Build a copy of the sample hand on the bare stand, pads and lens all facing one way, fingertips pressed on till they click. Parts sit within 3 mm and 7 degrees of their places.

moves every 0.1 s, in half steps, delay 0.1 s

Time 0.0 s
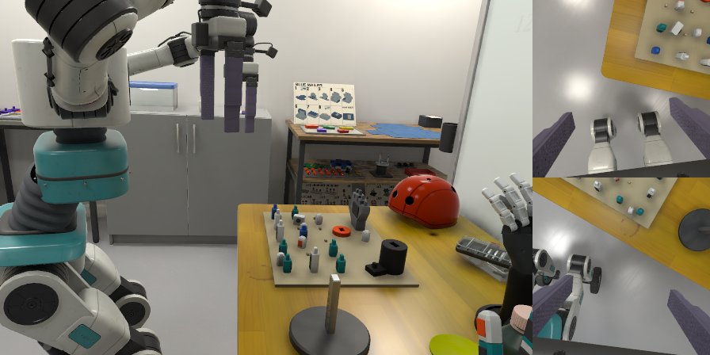C517 R482526419500600500543500410128e454487355 L484543511500600500543500410128e434493564

hold
R500494500 L500494500
R500480500e500480500 L500480500e500482500
R500464500e500464500 L500464500e500462500
R500454500e500454500 L500454500e500454500
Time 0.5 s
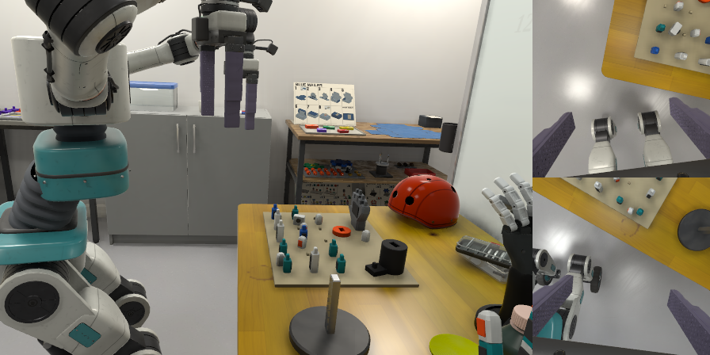C517 R482522419500600500543500410128e454483355 L484538511500600500543500410128e434489564

R500454500e500454500 L500454500e500456500
R500460500e500458500 L500460500e501458502
R500474500e501472498 L500474500e501470502
hold
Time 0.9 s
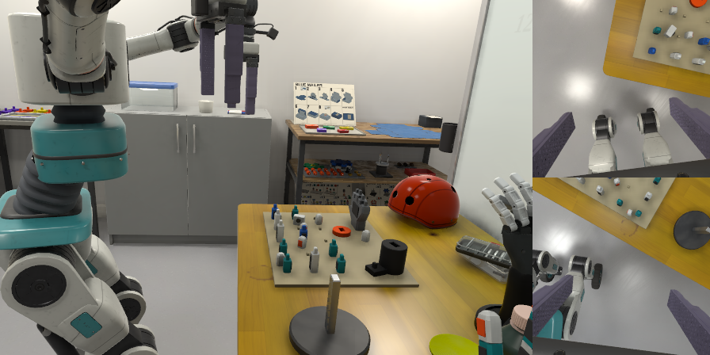C517 R481513419500600500543500410128e454474355 L484530511500600500543500410128e434480564

hold
hold
hold
hold
L486502510e487488514
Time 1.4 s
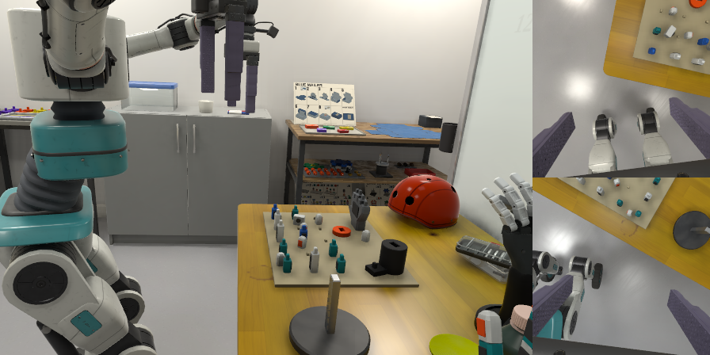C517 R481513419500600500543500410128e454474355 L484530511500600500543500410128e434480564

L473504520e475480530
L460502528e470488540
L453502532e468500547
L446504538e461504553
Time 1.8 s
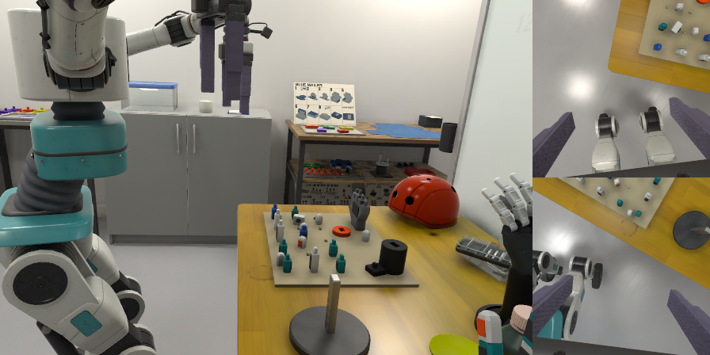C517 R481513419500600500543500410128e454474355 L478531516500600500543500410128e427478572

L440506544
L435508548
L429508551
L424508553
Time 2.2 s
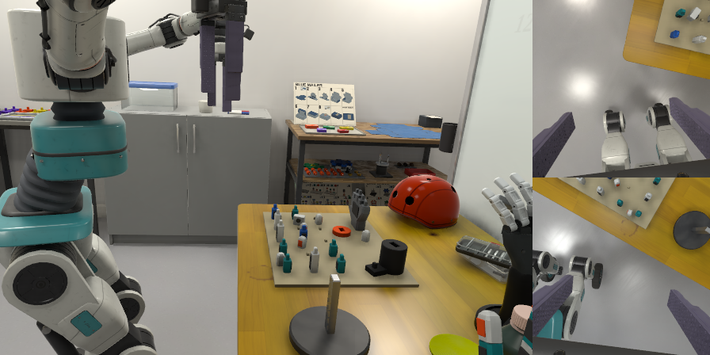C517 R482513419500600500543500410128e454474355 L462532527501600500543499410128e416480585

L418508557
L417508559
L416508562e410514551
L414508562e401512545
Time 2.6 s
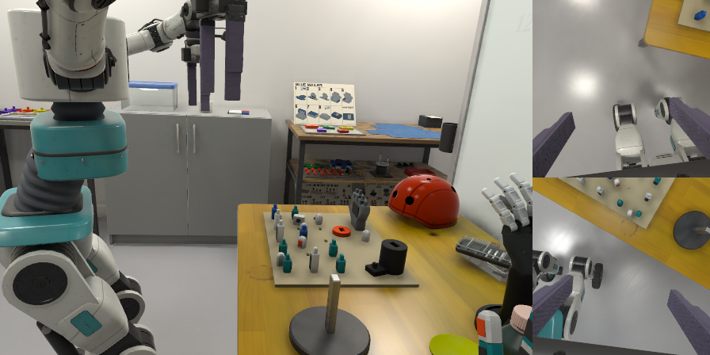C517 R482513419500600500543500410128e454474355 L447534538501600500543499410128e398483597

L412508563
L412508563
L414508562
L416508562
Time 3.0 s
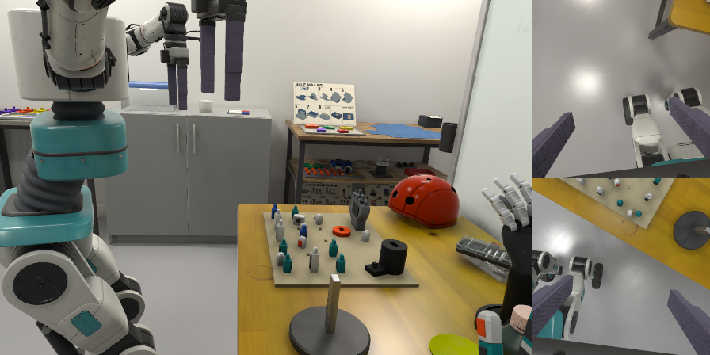C517 R482513419500600500543500410128e454474355 L425536553501600500543499410128e373489605

L420508560
L423508557
L426508552
L431506549
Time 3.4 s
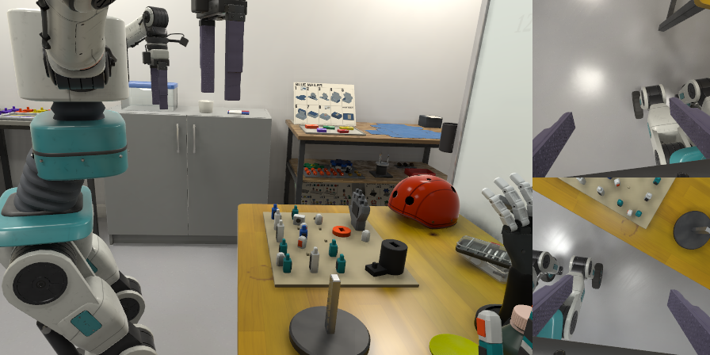C517 R482513419500600500543500410128e454474355 L410538564501600500543499410128e348496603

L437506547
L443506541
L450506535
L459504531
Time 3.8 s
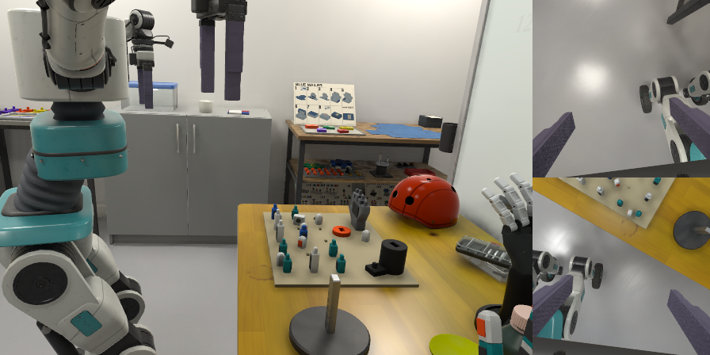C517 R481513419500600500543500410128e454474355 L397539574501600499543499410128e330501596

L468502526
L481502514
hold
hold
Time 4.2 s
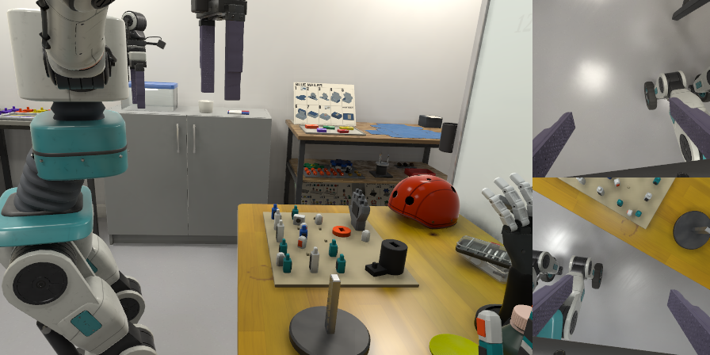C517 R481513419500600500543500410128e454474355 L391540578500600500543500410128e324503592

hold
hold
R502502499502502499500
R505504496504504501500
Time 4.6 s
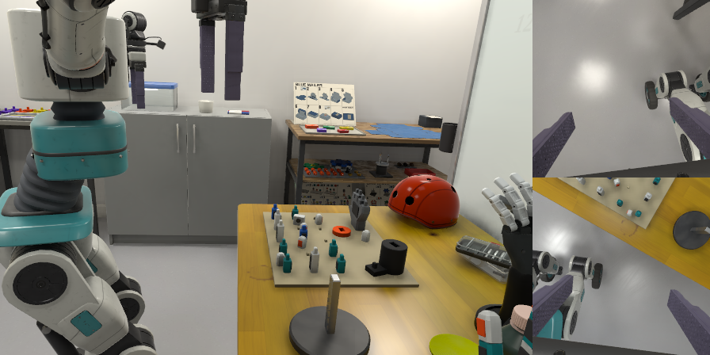C517 R482513419500600501542500409128e454475355 L391540578500600500543500410128e324503592

R507506494507508502500e496516493
R510508493509510502500e493520490
R513512494511512503500e497530488
R515516494512516505500e501540487
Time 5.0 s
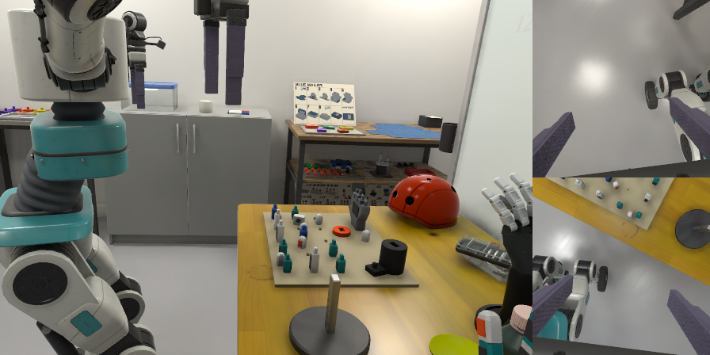C517 R483515418499600506537506407128e453480352 L391540578500600500543500410128e324503592

R517520495514516506500e501546487
R518522499517516508500e505554490
R520526505517516508500e511558495
R522532512517514510500e516558499
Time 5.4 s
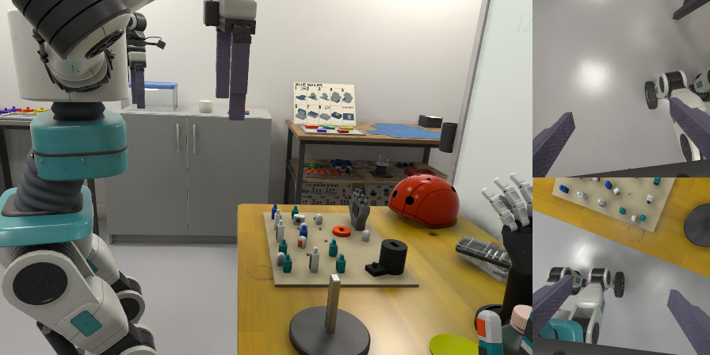C517 R487519417495598518525519405128e455492350 L391540578500600500543500410128e324503592

R523534523516512512500e520560505
R521534531516510512500e531562514
R522536541514506513500e540562524 Le501504504
R522534554512502511500e547556532
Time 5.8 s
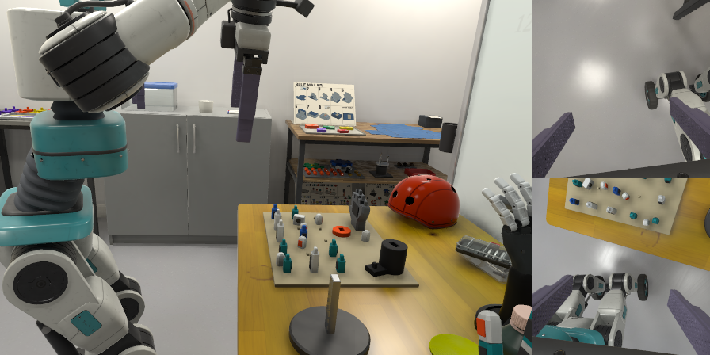C517 R492527423488594531514533407128e461505354 L391540578500600500543500410128e324503592

R521530565509500510500e551548541
R517528572507496509500e553538547
R514524577502494508500e558526556 L500500500
R510518580497492505500e559514562
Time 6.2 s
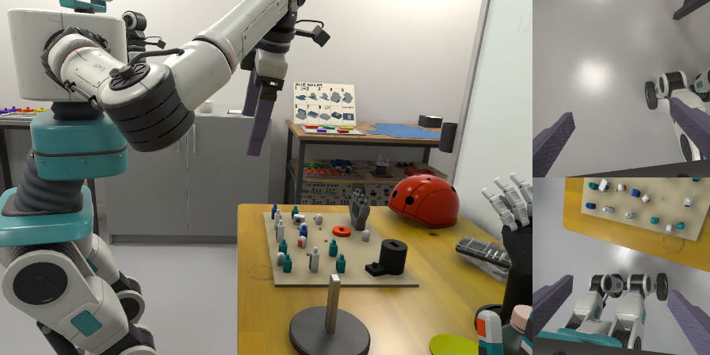C517 R496533437480591536513539409128e474514365 L391540578500600500543500410128e325503592

R507512581494490502500e559502566
R504510580491490498500e555490568
R503506576488490493500e548482565
R503504570487490489500e545470568
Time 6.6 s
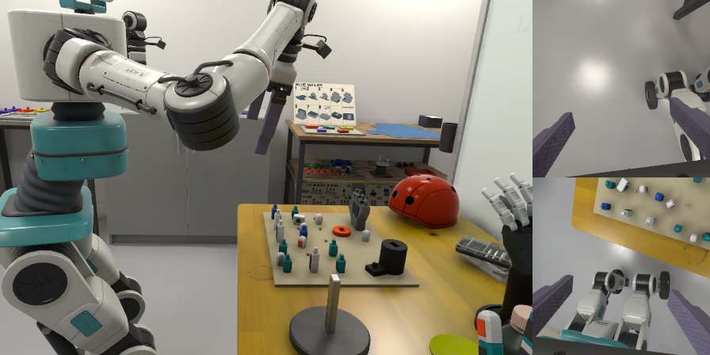C517 R498536457477594527521532408128e486512380 L392539578500600500543500410128e325503592

R501502562486490487500e537464562
R503500553484492488500e530462560
R504496545484494486500e524456555 Le500498500
R505498538485494484500e520458548
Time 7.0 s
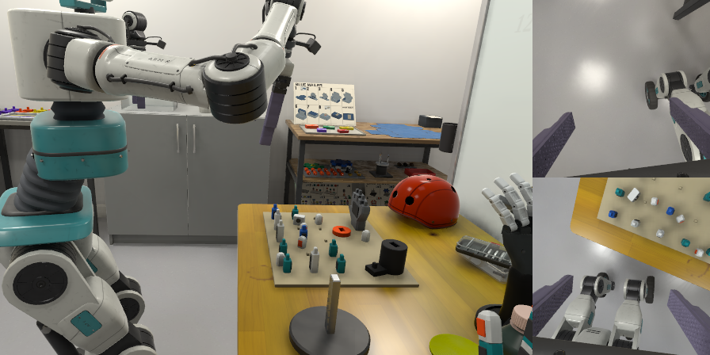C517 R498536469485598513529517406128e494504394 L391540578500600500543500410128e324502592

R507496531487496483500e513460544
R507494525487498485500e509460537
R507494517490500486500e505466532
R506494513493500490500e503472524
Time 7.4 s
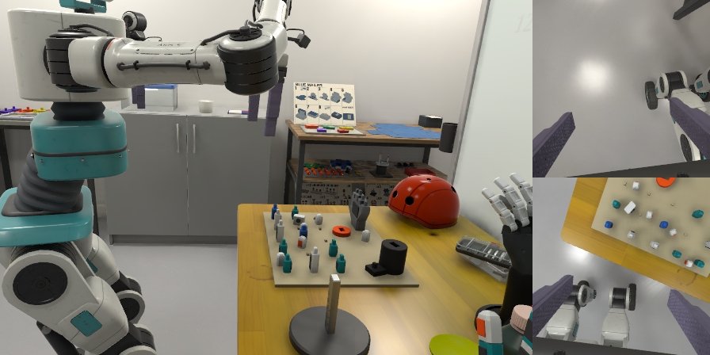C517 R500535474496600503532504405128e496495403 L392540578500600500543500410128e325504593

R505496509494498493500e502484514
Re501488510
R502502501499500498500
hold
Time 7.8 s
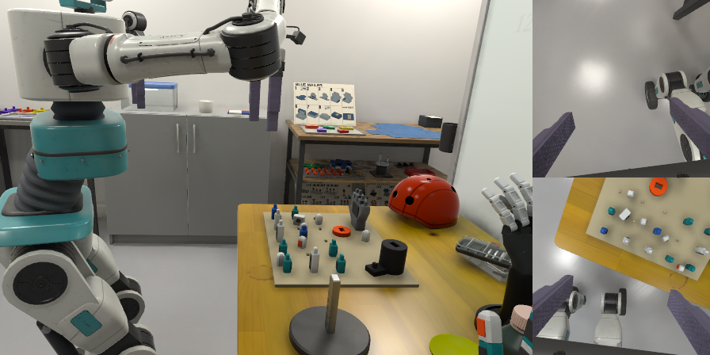C517 R501535476500600500533500406128e496493405 L392540578500600500543500410128e325503592

R500500500
hold
hold
B500500508
B500500523
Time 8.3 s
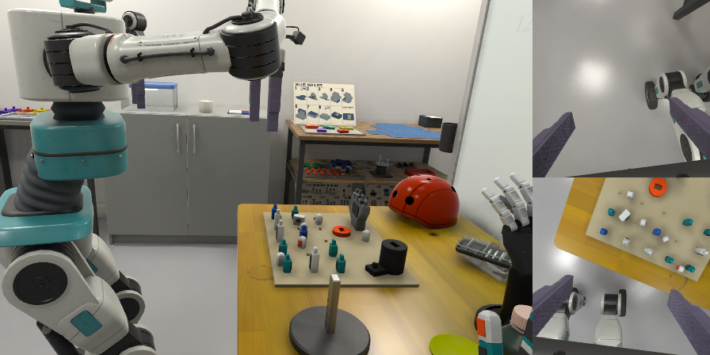C517 R501535476500600500534500406128e496493406 L391540578500600500544500410128e324503592

L498500501 B500500540
R499498502 B500500553
R498498502 L498500500 B500500562
L498500500 B500500566
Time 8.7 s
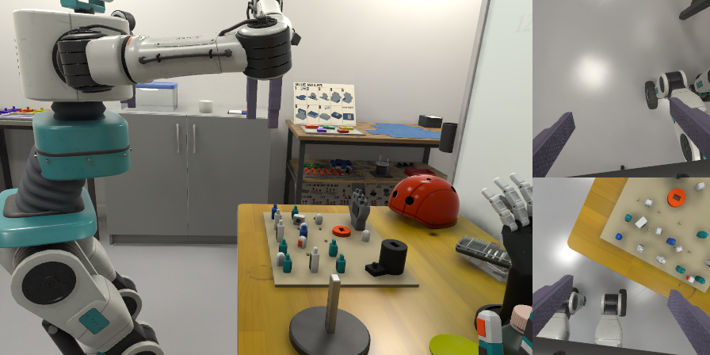C517 R499535491500600500545500411128e504493424 L377540578500600500555500416128e306503582

R500500502 B500500564
B500500557
B500500546
R500500498 L502500500 B500500531
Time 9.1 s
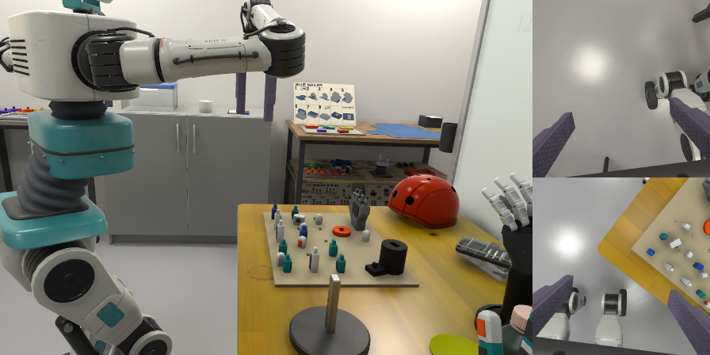C517 R492535513500600500561500421128e510493446 L356540575500600500569500428128e287504566

hold
R502500496 L502500500 B502500496
B506500483
L502500500 B512500472
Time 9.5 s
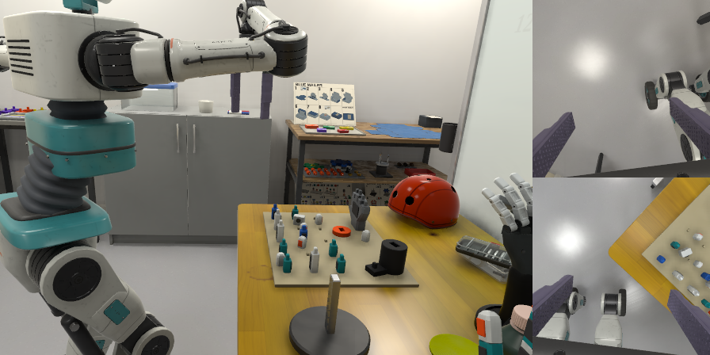C517 R492534514500600500562500422128e511493446 L356539575500600500570500429128e288503567

R502502500 B517499461
L504500502 B521499451
L504500500 B524499442
B527499435
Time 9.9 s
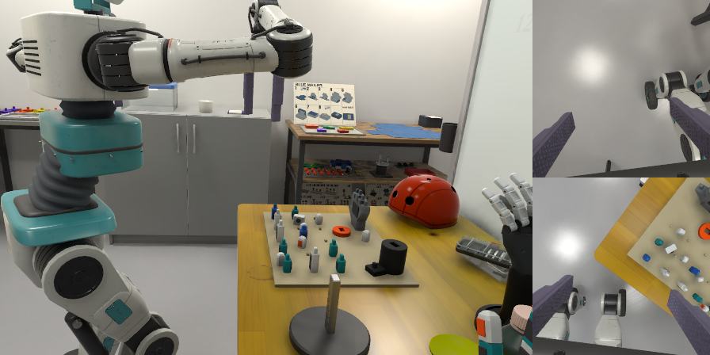C517 R503535506500600500552500415128e513493434 L374539583500600500561500421128e310503586

R500500500 B529498429
B531498425
B531497423
B531497424
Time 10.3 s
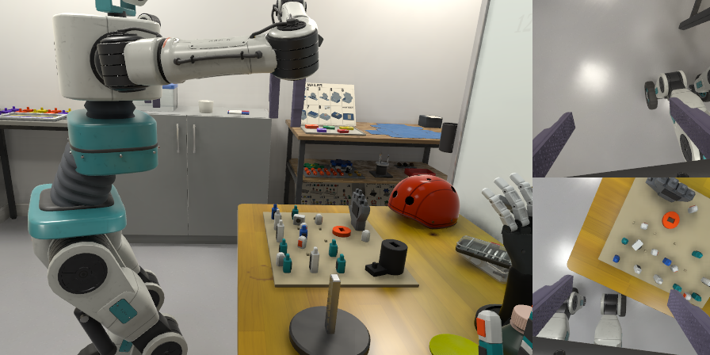C517 R520535484500600500530500404128e512493414 L414540591500600500540500408128e348503608

R499500498 B531498426
B529499429
B526498435
B523498443
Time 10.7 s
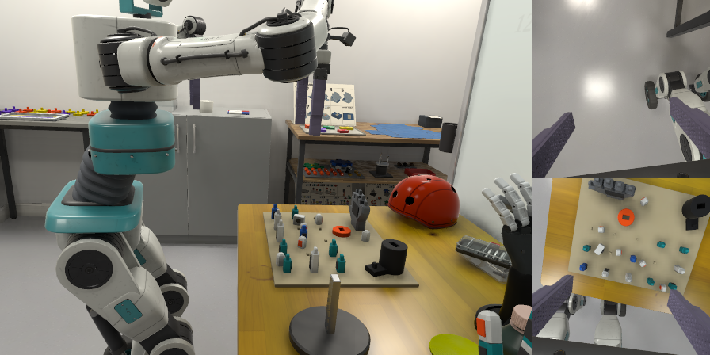C517 R530535463500600500508500400128e507493395 L450540589500600500519500402128e389503620

B520499452
R501500502 B516500462
B511500473
B506500485
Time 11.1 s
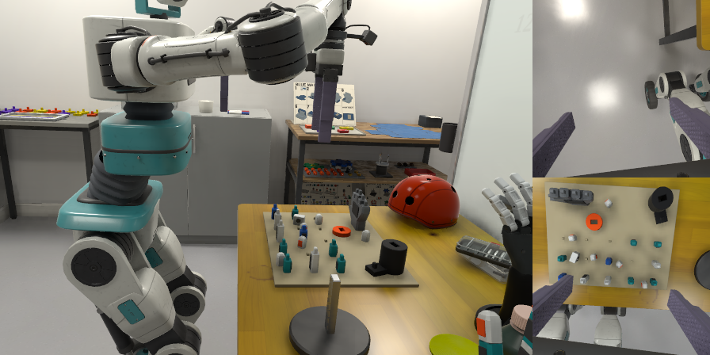C517 R533535451500600500497500400128e503493386 L468540585500600500508500400128e412503623

R498498501 L496500501
hold
L498500501
hold
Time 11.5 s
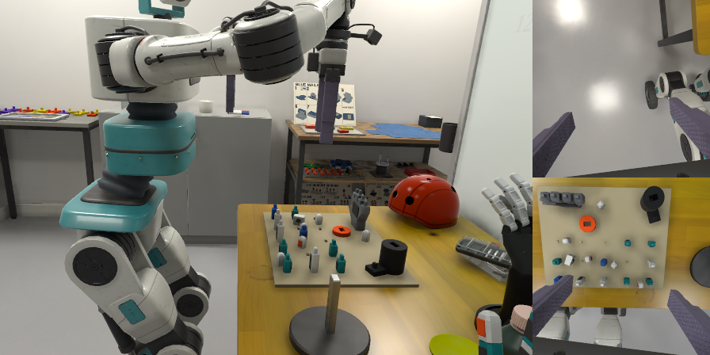C517 R533535449500600500496500400128e503493385 L470540585500600500507500400128e413503623

hold
R506508498500500500460
R514516495500500500460e496496495
R519524493500502500460e494492492
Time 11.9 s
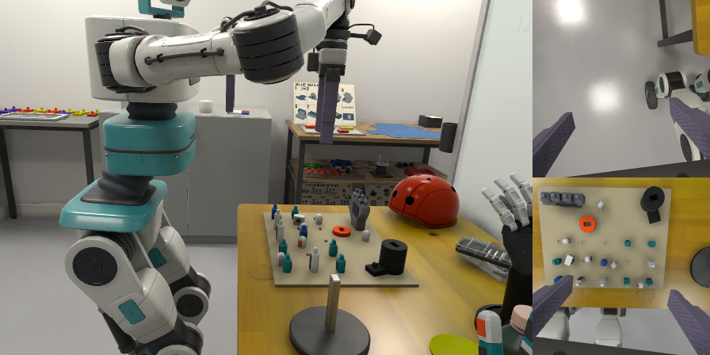C517 R534536449500600500496500400128e503493385 L470540585500600500507500400128e413503623

R524528492e494490492
R527534489500500500466e494494492
R531536488500502500500e498500497
R533540487
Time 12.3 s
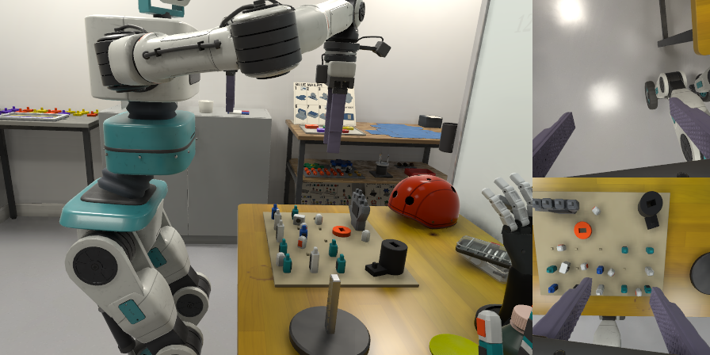C517 R541543446500600500494500400075e502491384 L470540585500600500507500400128e413503623

R536542487
R539546485
R539548485502502499500
R541550484499504498500
